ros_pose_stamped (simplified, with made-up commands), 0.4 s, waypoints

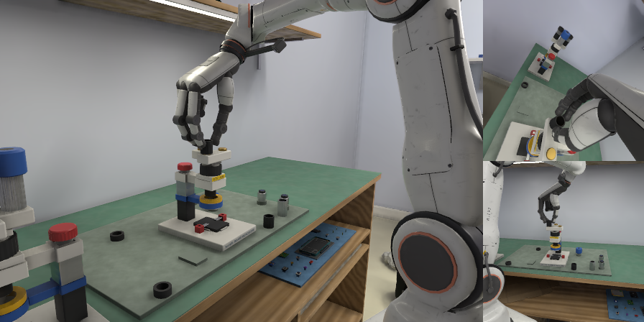R 548 91 250, 5 1 -100, -7 100 1, 23, tips 22 45 177, 34 89 179, 9 88 178, -14 57 94, -31 56 84. Base. Camera -117 462 359, 80 -56 -21, -57 -82 1
pose: {position: {x: 0.5485, y: 0.0915, z: 0.2501}, orientation: {x: -0.035, y: 0.999, z: 0.004, w: 0.024}}
gripper: {position: 0.0228}
thumb: {thumb_x: 0.0216, thumb_y: 0.0445, thumb_z: 0.1767}
index: {index_x: 0.0338, index_y: 0.0889, index_z: 0.1787}
middle: {middle_x: 0.0091, middle_y: 0.0883, middle_z: 0.1779}
ring: {ring_x: -0.0139, ring_y: 0.0573, ring_z: 0.0936}
little: {little_x: -0.0307, little_y: 0.0559, little_z: 0.0842}
base: {forward: 0.0000, left: 0.0000, turn_left: 0.000}

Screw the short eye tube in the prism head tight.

pose: {position: {x: 0.5481, y: 0.0920, z: 0.2492}, orientation: {x: -0.002, y: 1.000, z: 0.007, w: 0.013}}
gripper: {position: 0.0050}
thumb: {thumb_x: 0.0217, thumb_y: 0.0531, thumb_z: 0.1743}
index: {index_x: 0.0329, index_y: 0.0838, index_z: 0.1768}
middle: {middle_x: 0.0091, middle_y: 0.0853, middle_z: 0.1766}
ring: {ring_x: -0.0139, ring_y: 0.0573, ring_z: 0.0896}
little: {little_x: -0.0297, little_y: 0.0569, little_z: 0.0802}
base: {forward: -0.0001, left: 0.0000, turn_left: 0.000}
